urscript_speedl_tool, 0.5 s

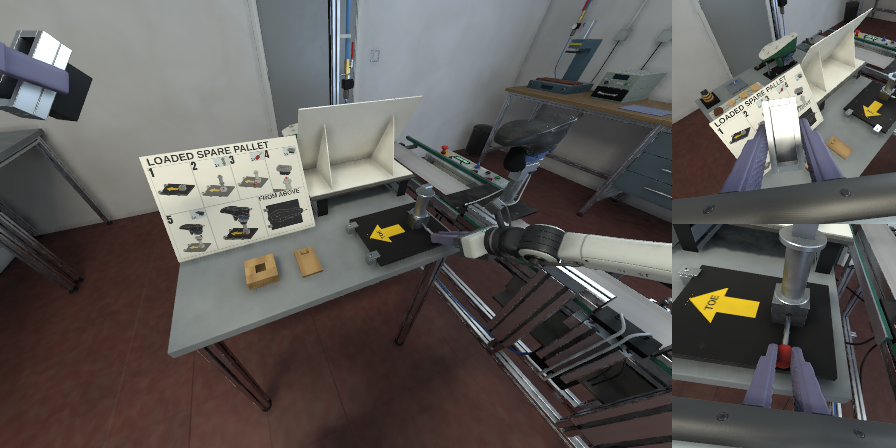R 307 469 475, -31 63 71, 92 0 39, 19. L -327 40 287, 22 57 79, 96 0 -26, 40. Base. Head -5 41. Camera 521, 0 66 75, 100 0 0

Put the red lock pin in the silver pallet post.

speedl(in_tool([0.015, 0.000, 0.020, 0.00, 0.00, 0.00]), a=5) # right
rq_move(255) # right
speedl(in_tool([0.000, 0.000, 0.000, 0.00, 0.00, 0.00]), a=5) # left
rq_move(196) # left
set_base([0.000, 0.000, -0.002])
set_head([0.00, 0.00])
